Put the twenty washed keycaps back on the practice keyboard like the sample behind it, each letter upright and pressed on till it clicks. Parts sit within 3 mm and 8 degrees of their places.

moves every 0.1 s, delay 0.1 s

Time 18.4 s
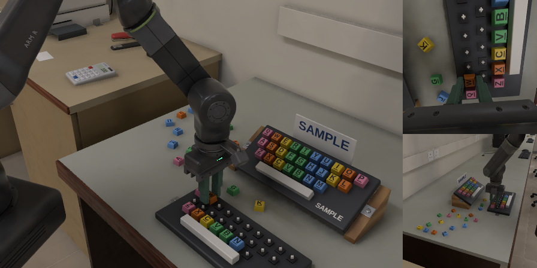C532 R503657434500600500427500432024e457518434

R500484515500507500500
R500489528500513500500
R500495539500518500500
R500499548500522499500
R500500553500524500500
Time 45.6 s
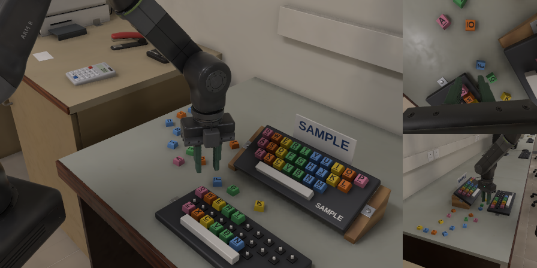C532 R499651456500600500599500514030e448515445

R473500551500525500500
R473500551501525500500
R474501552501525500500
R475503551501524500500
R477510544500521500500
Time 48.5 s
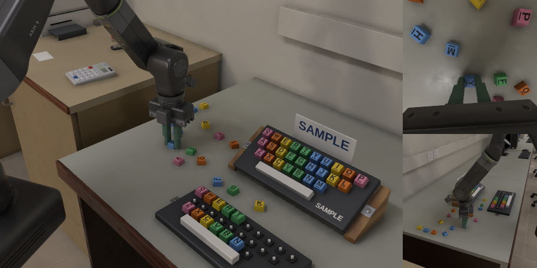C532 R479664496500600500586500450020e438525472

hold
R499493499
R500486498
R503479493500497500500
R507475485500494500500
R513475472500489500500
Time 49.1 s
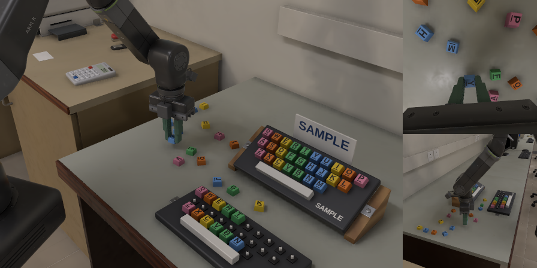C532 R480658494500600500588500453020e437522469

R519478462500483500500
R523485453499479500500
R526492447499477500500
R528497444500476500500
R528499444500475500500
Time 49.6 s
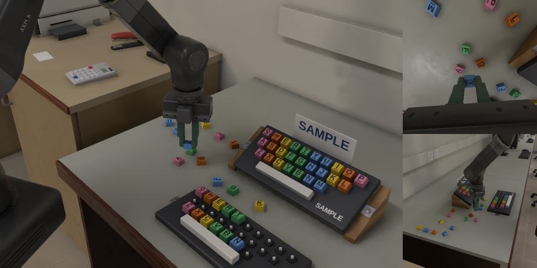C532 R492650471500600500599500485020e441515454

R528499444499475499500
R528499444499475499500
R528499444500475500500
R528500445500475500500
R527500445499475499500
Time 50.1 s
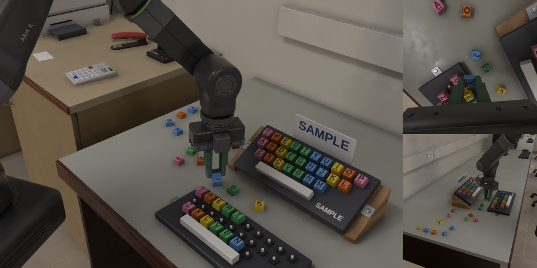C532 R508650441499600501595500531020e453516438

R527500446499476499500
R524503452500479499500
R519508460500482500500
R513509473500487500500
R508508484499492499500
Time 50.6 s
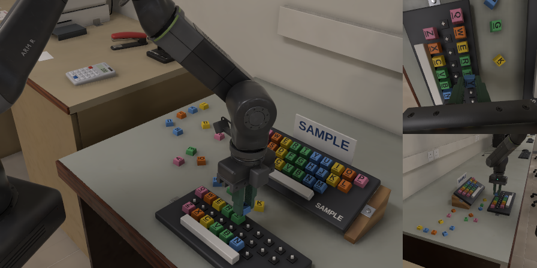C532 R521652416499600501576500564020e463521423

R503504493
hold
hold
hold
R500504500
R500508500
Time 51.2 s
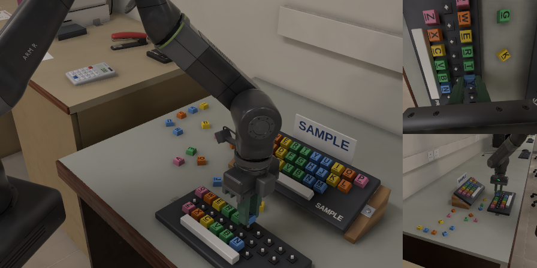C532 R522654414500600500573500568020e465523421

R499509500
R499508500
R499508500
R499508500
R499509500
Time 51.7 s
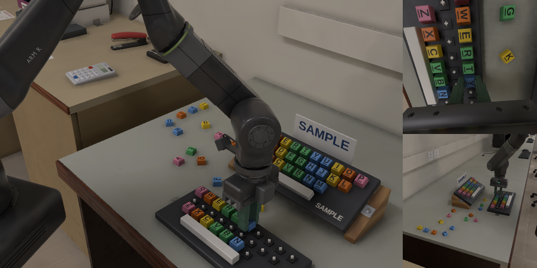C532 R522659414500600500573500568020e467525422

R499513500
hold
hold
R499506500
R499500500500499501510
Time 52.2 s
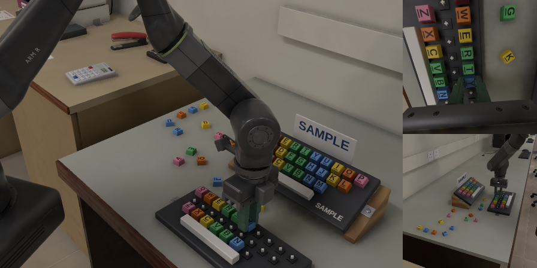C532 R522659414501600500573500568020e468526422

R499499500500499500504
hold
R499499500500500500500
R499498500
R499491500
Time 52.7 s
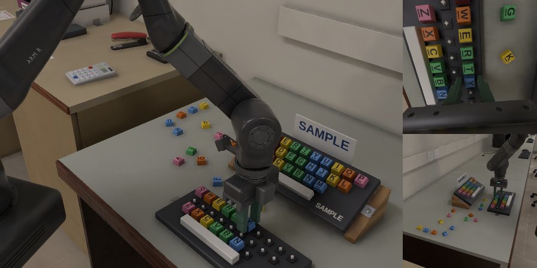C532 R522659414500600500573500568024e468526422

R499483501500501500506
R497481508500503499500
R495484517500505500500
R492490530500509500500
R490495541500514500500
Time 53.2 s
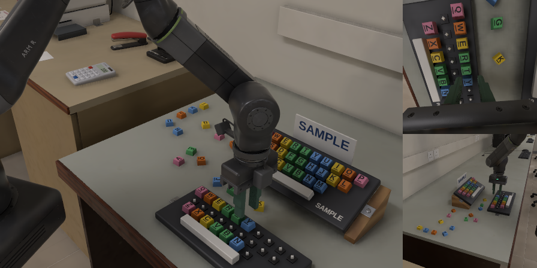C532 R521651418500600500577500564030e463521423

R487498552500517500500
R486500559500519500500
R485500561500520500500
R485499561501521500500
R486499561501521500500
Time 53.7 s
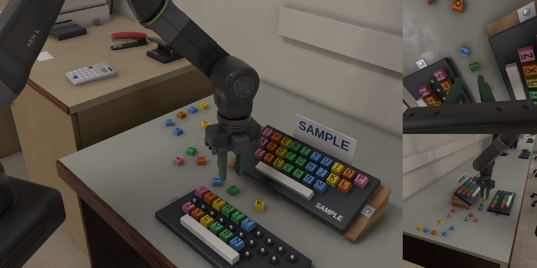C532 R514651448500600499594500535030e457520438

R485499561501521500500
R485500561500521500500
R485499561500520500500
R485499561501520500500
R485499561501521500500
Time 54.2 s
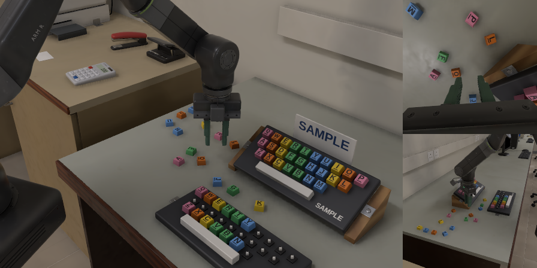C532 R506651481500600500600500498030e450522456

R485499561501521500500
R485499561500520500500
R485499560500520500500
R485499560501521500500
R485501561501521500500
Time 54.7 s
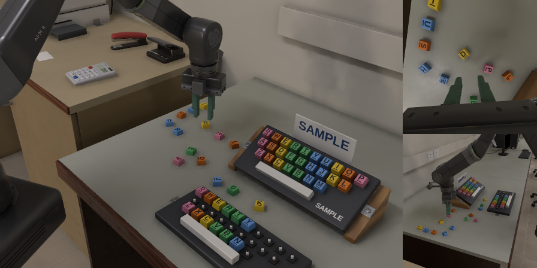C532 R498651514500600499592500461030e443529472

R485504560501520500500
R487510553500517500500
R489514543500515500500
R493514529501510500500
R495510517501506499500
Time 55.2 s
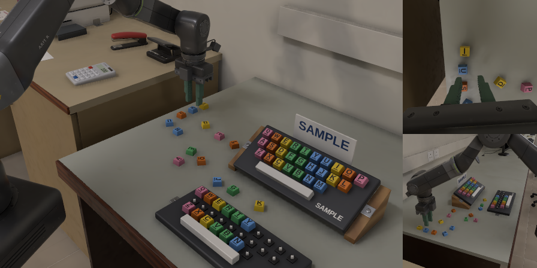C532 R491656543500600499574500433030e438544489

R498504507
hold
hold
R499499499
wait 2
R499507499
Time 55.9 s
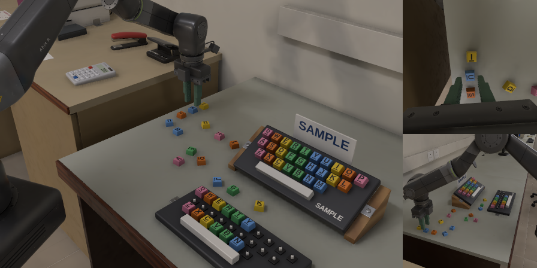C532 R491658545500600500572500431030e438546490

R499514499500501500500
R499515499
R499510499
R499506499
R500503499
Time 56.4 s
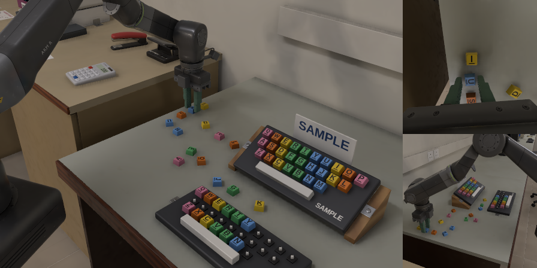C532 R491663545500600500572500430030e439549491

hold
hold
R499499500500500500470
hold
hold
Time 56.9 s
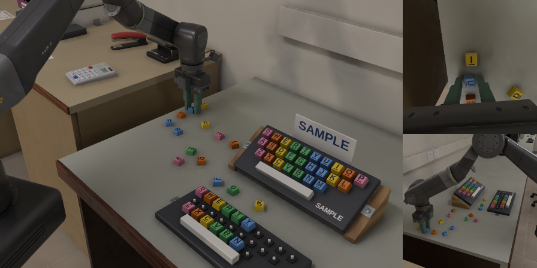C532 R491664545500600500572500430028e439550492

R499499499
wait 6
R499499499
hold
hold
R500499499
R500495499
R499489499
R500482496501499500500
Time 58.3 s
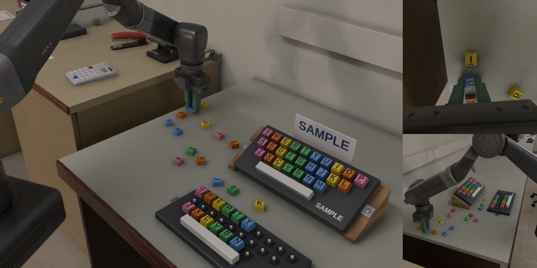C532 R491664544500600500572500430020e439549491

R502477489500496500500
R505475477500493500500
R508476465500489500500
R511480455500486500500
R513488447500484500500
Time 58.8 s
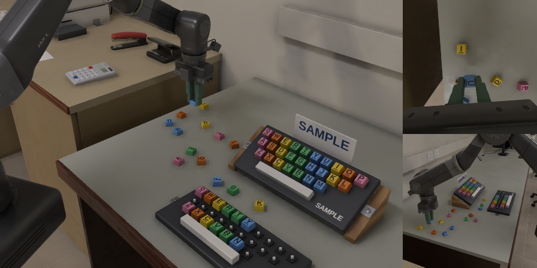C532 R493653536500600500578500438020e439539484

R513495443499482500500
R514498441499481500500
R514499442500481500500
R514499441500482500500
R514499441499482500500
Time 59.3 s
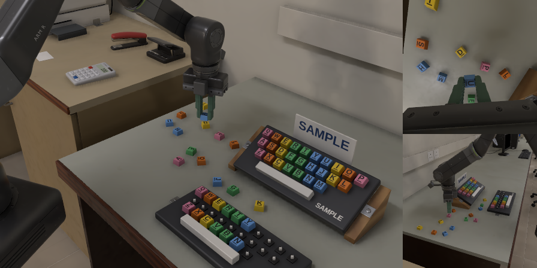C532 R501650506500600501594500467020e444527469

R514499442499481500500
R513500442500481500500
R513499442500482499500
R514499442500482499500
R514499442499481500500
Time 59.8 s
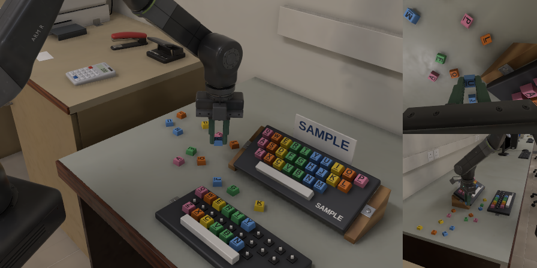C532 R509650475500600501600500500020e451522453

R514499442499481500500
R514499442500481499500
R513499442500482499500
R513499441499482500500
R514499442499481500500
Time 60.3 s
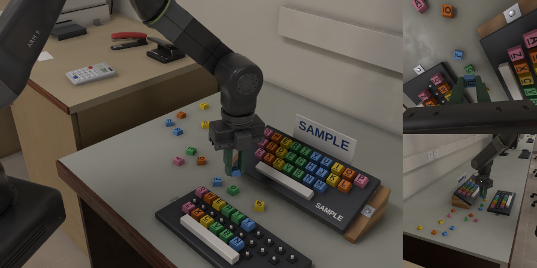C532 R518650444500600501594499534020e458520437

R514500442500481500500
R513502446500483500500
R511505453499485500500
R508508465499488499500
R504509477500492499500
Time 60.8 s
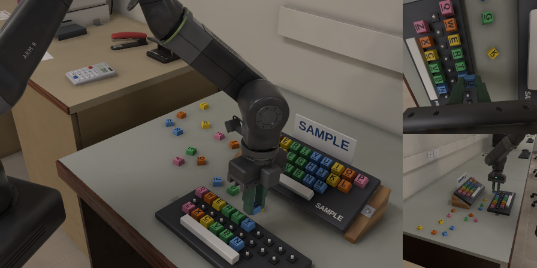C532 R526651415500600500578500562020e465523421

R502507488
R501503496500499500500
R500500500
hold
hold
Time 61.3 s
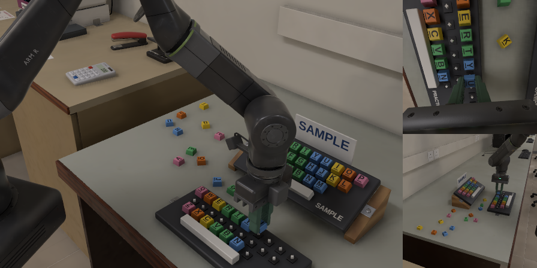C532 R527654408500600500573500568020e468525418

hold
hold
R499500501
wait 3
R499503500
R499507501
R499509501
R499508500
R499508500
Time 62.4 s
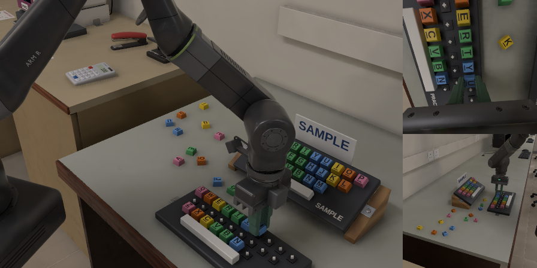C532 R527657409500600500574500568020e469527418

R499508500
R499509500
R499511500
R499512500
hold
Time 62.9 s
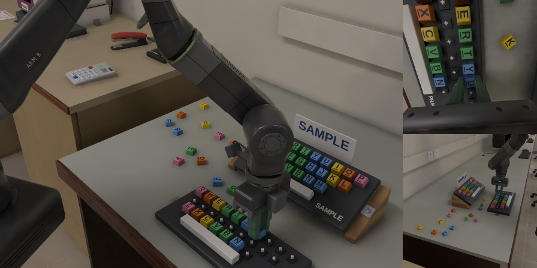C532 R527659408500600500573499568020e470528418

hold
R499506500
R499500500500500500510
R499499500500500500504
hold
hold
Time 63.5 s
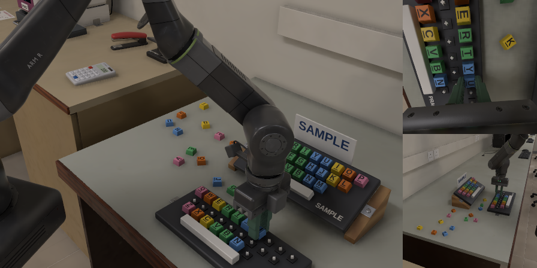C532 R527659408500600501574499568023e470528418

R499498500
R499491501
R498483502500500500506
R496481507
R493484515
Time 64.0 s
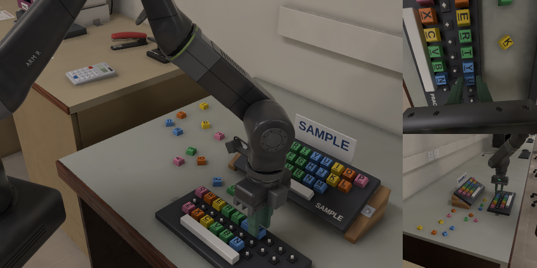C532 R527655409500600501574500568024e468526418

R490490529
R486495540
R483498550
R481499556
R481499560
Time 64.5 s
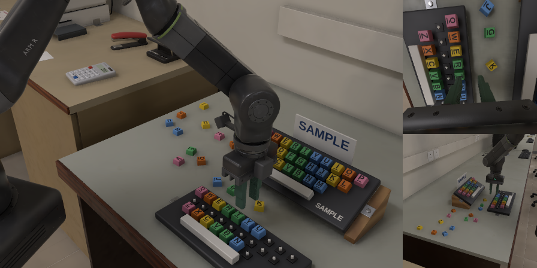C532 R521651425500600500574500568030e462521427

R482499560500500500500
R483499560
R484500559
R486500559
R486500560
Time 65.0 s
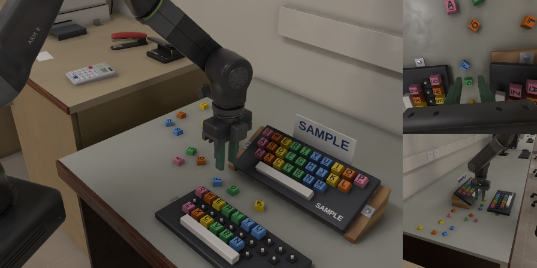C532 R512651458500600500574500568030e454520445

R487499560
R488499560
R489499560
R490499561
R491499561500501500500
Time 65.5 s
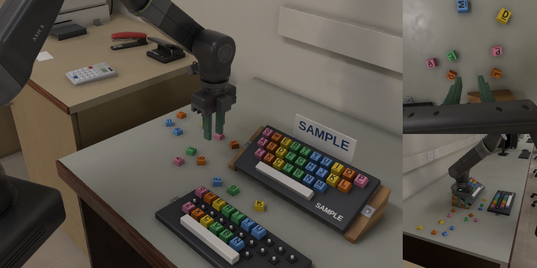C532 R505651490500600500574500568030e448525462

R492499561
R492499560
R493499561501500500500
R495501561
R496504560
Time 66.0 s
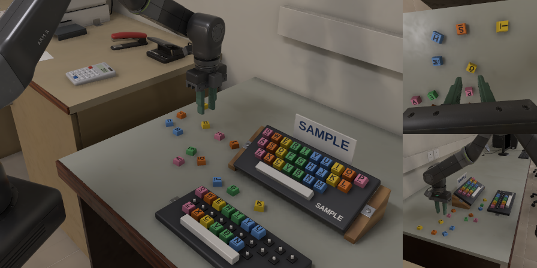C532 R501651527500600499574500567030e443539481

R497509553
R497514544
R498514530
R499510518
R500504508
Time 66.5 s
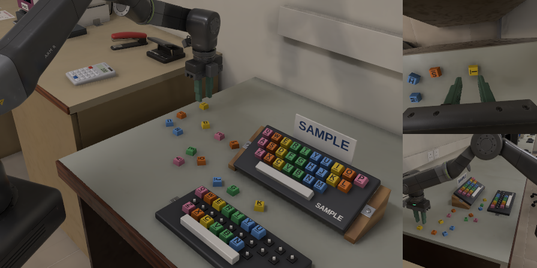C532 R499656549500600499574501567030e442553492

hold
hold
hold
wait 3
R499499498
hold
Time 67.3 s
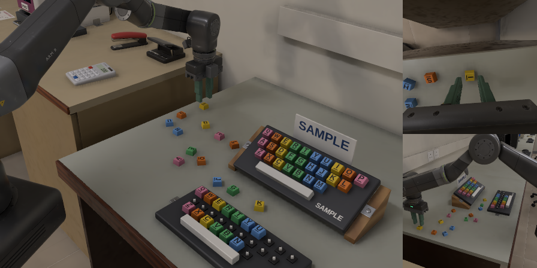C532 R500658551500600500574500567030e442556493

hold
hold
R500506500
R500513500
R500515500
R499511500
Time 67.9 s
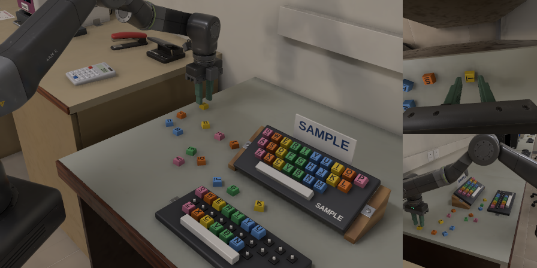C532 R500661551500600500574500567030e443557493

R499506499
R499502499
hold
R499500500500500500470
hold
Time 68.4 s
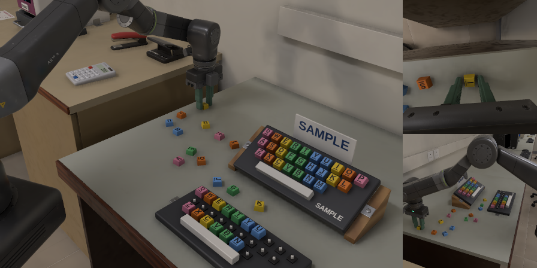C532 R500664551500600500574500567030e443559494

hold
hold
hold
hold
hold
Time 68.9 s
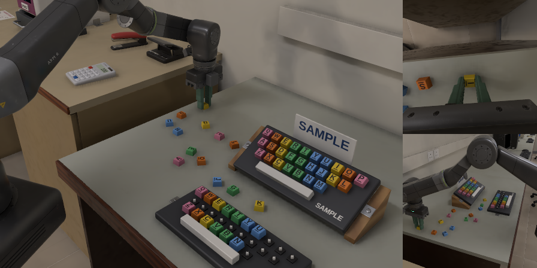C532 R500664551500600500574500567020e443560494

hold
R499492499
R499485498
R500478491
R500475482
R501474468
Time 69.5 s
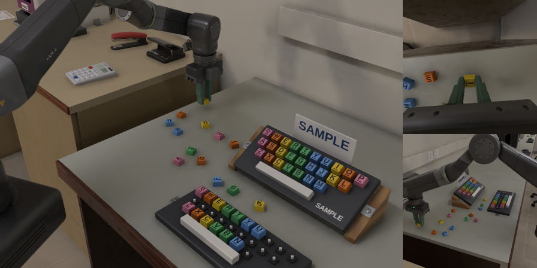C532 R500656548500600500574500567020e442552491

R502478455
R504485444
R504492438
R505496436
R506498435
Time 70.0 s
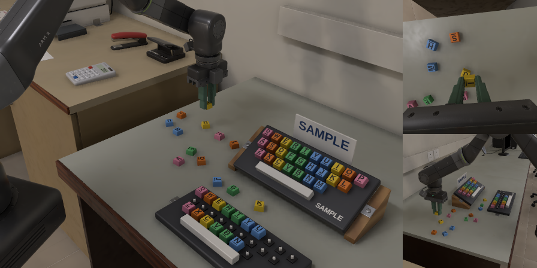C532 R502650522500600500574500567020e444536479

R508499435
R508499436
R509499437
R510499436
R511499436
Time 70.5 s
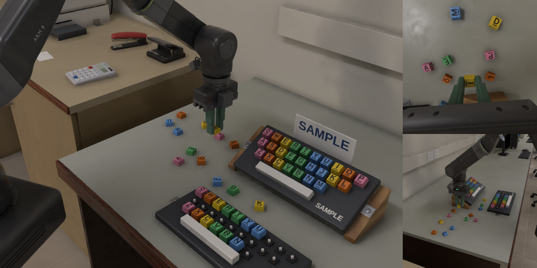C532 R507650488500600500574500567020e448525462

R512499437
R513499437
R514499437500499500500
R514499437
R515499438
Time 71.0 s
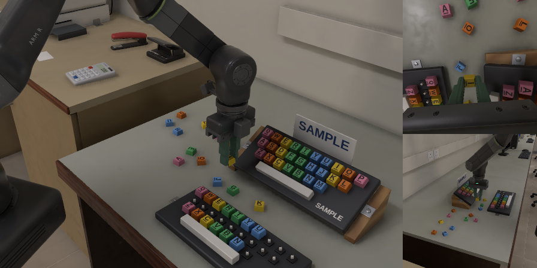C532 R515650454499600501574500568020e455521444

R517500438
R518500438
R519500438
R519499440
R517503447
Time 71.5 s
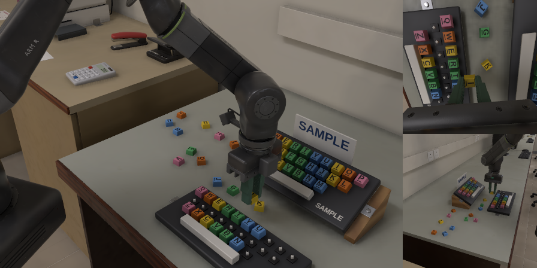C532 R527650418499600501574500568020e465523423

R515507456499500499500
R510509470
R506508482
R502505492
hold
